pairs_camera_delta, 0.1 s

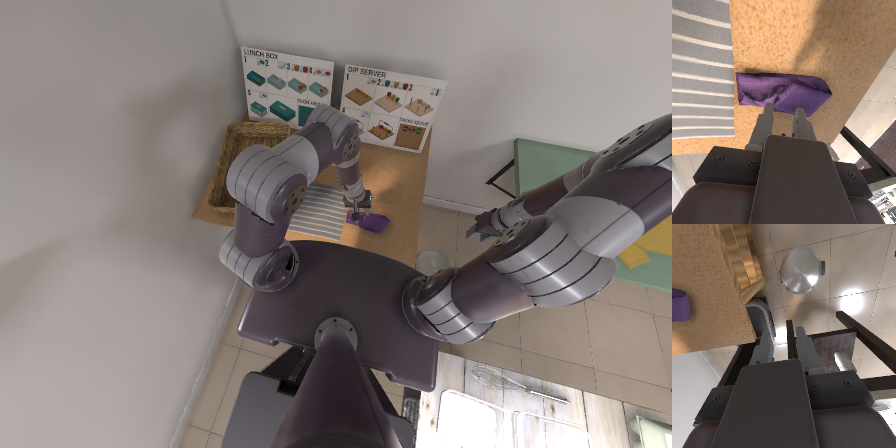R 457 38 727, 0 35 94, 97 23 -9, 34. L 105 -51 885, 29 40 87, 94 7 -34, 30. Base. Camera 1693, 0 -36 -93

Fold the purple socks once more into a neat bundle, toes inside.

R: position x=+1 y=+0 z=+0 rotation rx=+0.0 ry=-0.1 rz=+0.0 | L: position x=+18 y=+4 z=-3 rotation rx=+2.0 ry=-7.2 rz=+3.9 | base forward=+0 left=+0 turn_left=+0.0
